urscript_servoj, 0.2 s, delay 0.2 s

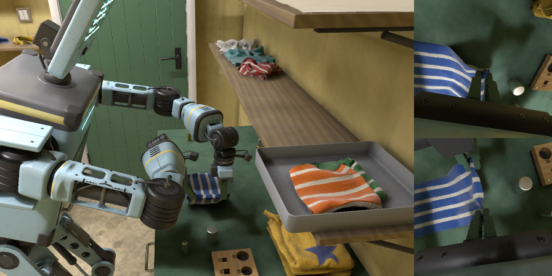R joints 94 13 -94 109 -135 99 95, 452 -15 889, 47 -13 -88, -2 -99 13, 5. L joints 102 6 -92 64 -92 77 56, 561 -17 884, -1 -13 -99, -3 -99 13, 9. Torso joints 451. Base. Camera 408 -935 1600, 9 88 -47, 99 -10 0
servoj([1.6438, 0.2186, -1.6378, 1.9017, -2.3593, 1.7326, 1.6564]) # right
rq_move(243) # right
servoj([1.7751, 0.1022, -1.6077, 1.1095, -1.6142, 1.3416, 0.9715]) # left
rq_move(235) # left
set_torso([0.451])
set_base([0.000, 0.000, 0.0000])

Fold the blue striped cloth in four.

servoj([1.6437, 0.2166, -1.6380, 1.9002, -2.3590, 1.7334, 1.6565]) # right
rq_move(239) # right
servoj([1.7747, 0.1043, -1.6075, 1.1111, -1.6142, 1.3410, 0.9711]) # left
rq_move(243) # left
set_base([0.000, 0.040, 0.0021])
